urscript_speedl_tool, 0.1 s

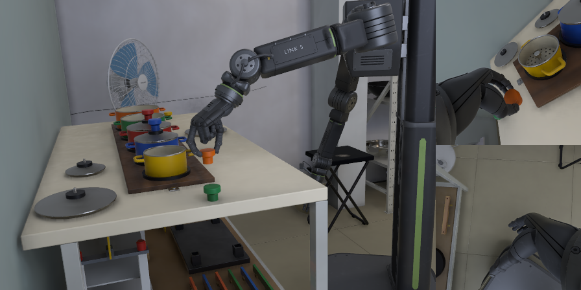R 345 736 1819, -43 64 -64, 7 73 68, 81, tips 13 -10 103, 18 89 104, 3 90 105, -11 90 102, -24 88 86. L -38 243 951, 0 100 -1, 93 0 36, 28, tips 13 -19 104, 20 -60 105, 5 -60 105, -8 -35 47, -18 -35 43. Base. Camera 1177, -1 24 97, 100 6 0

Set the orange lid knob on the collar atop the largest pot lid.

speedl(in_tool([0.000, 0.000, 0.000, 0.00, 0.00, 0.00]), a=5) # right
rq_move(0) # right
set_thumb([0.000, 0.000, 0.000]) # right
set_index([0.000, 0.000, 0.000]) # right
set_middle([0.000, 0.000, 0.000]) # right
set_ring([0.000, 0.000, 0.000]) # right
set_little([0.000, 0.000, 0.000]) # right
speedl(in_tool([-0.043, 0.053, -0.089, -0.03, -0.02, -0.48]), a=5) # left
rq_move(212) # left
set_thumb([0.000, 0.000, 0.000]) # left
set_index([0.000, 0.000, 0.000]) # left
set_middle([0.000, 0.000, 0.000]) # left
set_ring([0.000, 0.000, 0.000]) # left
set_little([0.000, 0.000, 0.000]) # left
set_base([0.000, 0.000, 0.00])
